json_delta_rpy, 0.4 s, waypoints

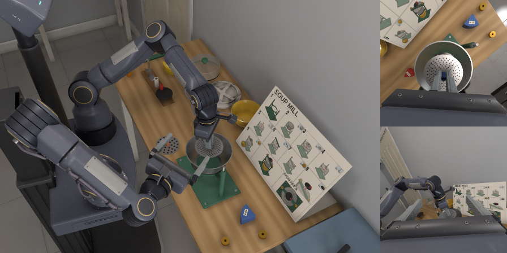R 316 -277 426, 72 69 -7, 67 -72 -20, 110. L 443 -116 208, 8 -7 -99, -63 -77 0, 11. Base. Camera 152 -863 1225, 19 63 -76, 96 -28 0

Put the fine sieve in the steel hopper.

{"right": {"position": {"x": 0.2, "y": 0.1, "z": 0.0}, "rotation": {"roll": -0.1, "pitch": -0.1, "yaw": 0.0}}, "left": {"position": {"x": 0.1, "y": -0.3, "z": -47.2}, "rotation": {"roll": -0.1, "pitch": -0.3, "yaw": -0.1}, "grip": 0.00}, "base": {"forward": 0.0, "left": -0.1, "turn_left": 0.0}}
